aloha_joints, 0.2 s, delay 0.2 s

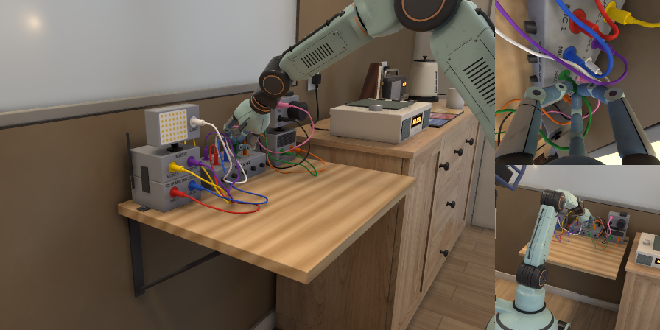R joints 3 17 89 -30 20 39, 695 -80 102, 66 -21 -72, 69 -21 69, 8, tips 0 -17 147, 9 3 143, -9 3 143. Torso joints 22. Base. Camera 17 776 348, 58 -77 -28, -80 -60 0
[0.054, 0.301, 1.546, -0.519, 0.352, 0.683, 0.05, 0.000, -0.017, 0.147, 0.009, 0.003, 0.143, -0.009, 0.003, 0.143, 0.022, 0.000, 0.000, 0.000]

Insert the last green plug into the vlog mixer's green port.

[0.053, 0.310, 1.553, -0.535, 0.343, 0.701, 0.00, 0.000, -0.017, 0.147, -0.002, 0.000, 0.137, 0.002, 0.000, 0.138, 0.021, 0.000, 0.000, 0.000]
